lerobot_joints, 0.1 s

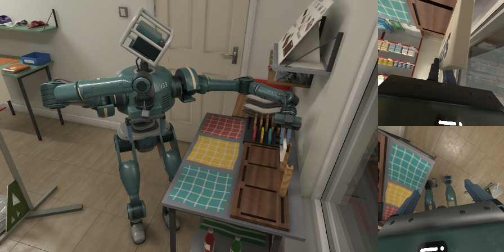R joints 122 32 -94 101 -61 98 -110, 403 -105 1101, 0 0 -100, 0 -100 0, 110. L joints 61 78 -52 79 -60 62 -49, 543 450 1007, 59 -52 -62, 65 76 -1, 11. Torso joints 342. Base. Camera 1184 -295 1629, -77 36 -52, 41 91 2
{"right_j1.pos": 121.6, "right_j2.pos": 32.1, "right_j3.pos": -93.7, "right_j4.pos": 100.7, "right_j5.pos": -61.2, "right_j6.pos": 97.8, "right_j7.pos": -110.3, "right_grip.pos": 100, "left_j1.pos": 61.4, "left_j2.pos": 78.4, "left_j3.pos": -51.6, "left_j4.pos": 79.2, "left_j5.pos": -59.9, "left_j6.pos": 61.8, "left_j7.pos": -48.9, "left_grip.pos": 10, "t1.pos": 342.0, "forward.pos": 0.0, "left.pos": 0.0, "turn_left.pos": 0.0}

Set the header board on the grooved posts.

{"right_j1.pos": 121.6, "right_j2.pos": 32.1, "right_j3.pos": -93.8, "right_j4.pos": 100.7, "right_j5.pos": -61.2, "right_j6.pos": 97.8, "right_j7.pos": -110.3, "right_grip.pos": 100, "left_j1.pos": 63.5, "left_j2.pos": 74.2, "left_j3.pos": -51.0, "left_j4.pos": 71.0, "left_j5.pos": -61.1, "left_j6.pos": 65.8, "left_j7.pos": -52.4, "left_grip.pos": 0, "t1.pos": 342.0, "forward.pos": 0.0, "left.pos": 0.0, "turn_left.pos": 0.0}
